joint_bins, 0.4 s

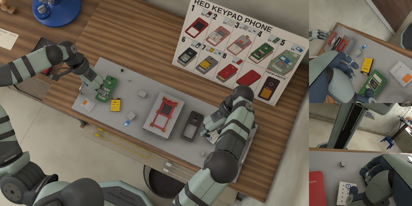R joints 122 16 8 65 -14 -93 -116, 489 -250 885, -19 -20 -96, -66 75 -2, 16, tips 13 19 93, 14 59 93, 5 37 61, -9 34 54. L joints 134 43 38 98 33 -53 -121, 461 202 903, 0 2 -100, 17 98 2, 31, tips 13 -9 91, 13 -69 91, 5 -37 62, -9 -34 55. Torso joints 623. Base. Camera 118 -203 2201, 28 14 -95, 42 -91 -1

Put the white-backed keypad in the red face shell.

114 101 109 108 104 109 105 102 127 129 127 127 128 128 128 128 128 128 128 128 128 128 128 128 128 128 128 98 128 128 128 128 128 128 128 128 128 128 128 128 128 128 128 128
